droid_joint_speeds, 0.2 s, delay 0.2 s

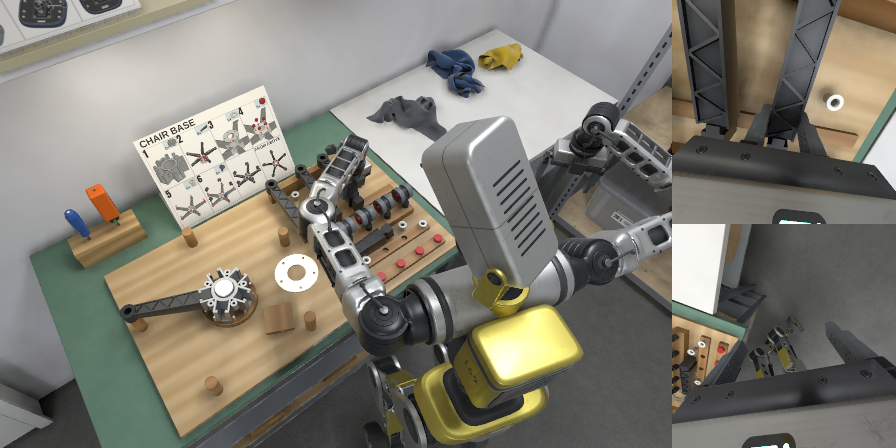R joints 126 89 -101 122 -75 111 -109, 300 -380 257, 0 0 -100, -57 -82 0, 110. L joints 84 12 -95 53 84 -79 61, 592 95 68, 10 3 -99, 31 -95 0, 36. Torso joints 373. Base. Camera -231 401 1124, 55 -18 -81, -31 -95 -1

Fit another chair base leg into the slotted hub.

[0.00, 0.01, 0.00, 0.01, 0.00, 0.00, 0.00, 0.00, 0.07, 0.03, 0.04, 0.06, 0.02, -0.08, 0.02, 0.99, 0.000, 0.000, 0.000, 0.00]
